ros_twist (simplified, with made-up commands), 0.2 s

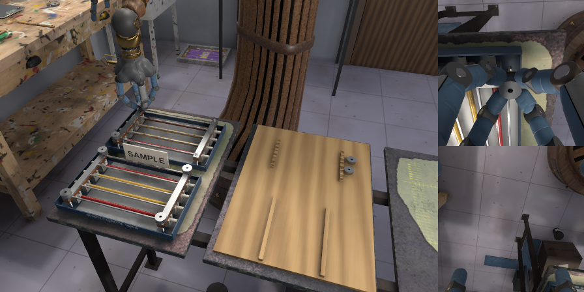R 461 -353 237, 0 0 -100, 0 100 0, 195, tips 0 -110 179, 109 0 179, 0 109 179, -109 0 179. L 629 76 69, -1 0 -100, -23 -97 0, 22, tips 0 20 178, 21 0 178, -1 -21 178, -20 0 178. Camera 1050 1027 730, -48 -59 -65, -77 63 -1

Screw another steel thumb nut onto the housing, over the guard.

right_twist: {linear: {x: 0.000, y: 0.000, z: 0.000}, angular: {x: 0.00, y: 0.00, z: 0.00}}
right_gripper: {position: 0.195}
right_thumb: {thumb_x: 0.000, thumb_y: 0.000, thumb_z: 0.000}
right_index: {index_x: 0.000, index_y: 0.000, index_z: 0.000}
right_middle: {middle_x: 0.000, middle_y: 0.000, middle_z: 0.000}
right_ring: {ring_x: 0.000, ring_y: 0.000, ring_z: 0.000}
left_twist: {linear: {x: -0.001, y: 0.001, z: -0.001}, angular: {x: 0.03, y: 0.02, z: -1.87}}
left_gripper: {position: 0.007}
left_thumb: {thumb_x: 0.000, thumb_y: 0.000, thumb_z: 0.000}
left_index: {index_x: 0.000, index_y: 0.000, index_z: 0.000}
left_middle: {middle_x: 0.000, middle_y: 0.000, middle_z: 0.000}
left_ring: {ring_x: 0.000, ring_y: 0.000, ring_z: 0.000}
